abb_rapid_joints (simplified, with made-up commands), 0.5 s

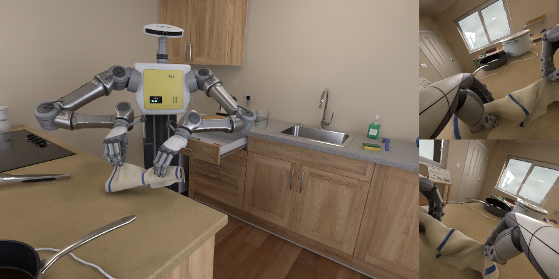R joints 40 57 -67 136 6 -96 114, 567 -215 1027, 31 12 -94, 84 -50 21, 0, tips 18 46 133, 18 59 136, 6 52 136, -11 66 130. L joints 55 32 -66 104 31 -51 62, 653 -73 1017, 4 -32 -95, -84 49 -21, 30, tips 14 -25 135, 25 -68 135, 6 -76 137, -11 -76 132. Torso joints 829. Base. Camera 1533 -148 1400, -92 28 -28, 28 96 4
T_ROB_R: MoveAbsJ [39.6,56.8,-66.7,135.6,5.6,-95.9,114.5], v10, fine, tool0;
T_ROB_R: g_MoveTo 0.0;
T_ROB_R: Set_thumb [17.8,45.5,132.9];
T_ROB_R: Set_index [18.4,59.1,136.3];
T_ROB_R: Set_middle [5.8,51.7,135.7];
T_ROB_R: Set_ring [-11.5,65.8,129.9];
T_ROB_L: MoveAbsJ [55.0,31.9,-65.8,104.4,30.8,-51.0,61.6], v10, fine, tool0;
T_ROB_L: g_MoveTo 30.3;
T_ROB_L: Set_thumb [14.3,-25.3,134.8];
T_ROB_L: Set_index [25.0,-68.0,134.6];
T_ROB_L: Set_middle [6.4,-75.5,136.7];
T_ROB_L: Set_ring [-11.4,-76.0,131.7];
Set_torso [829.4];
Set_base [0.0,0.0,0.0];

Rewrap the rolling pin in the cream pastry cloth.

T_ROB_R: MoveAbsJ [37.2,55.8,-64.7,135.3,6.7,-103.3,119.8], v60, fine, tool0;
T_ROB_R: Set_thumb [19.8,69.5,121.9];
T_ROB_R: Set_index [21.3,39.2,128.2];
T_ROB_R: Set_middle [5.4,42.7,130.7];
T_ROB_R: Set_ring [-11.3,66.7,129.8];
T_ROB_L: MoveAbsJ [61.1,27.2,-70.8,92.9,43.5,-41.0,49.0], v150, fine, tool0;
T_ROB_L: g_MoveTo 8.3;
T_ROB_L: Set_thumb [15.9,-39.8,132.2];
T_ROB_L: Set_index [24.1,-65.2,134.3];
T_ROB_L: Set_middle [6.6,-67.2,134.5];
T_ROB_L: Set_ring [-11.4,-73.4,131.0];
Set_torso [830.2];
Set_base [0.0,0.1,0.0];
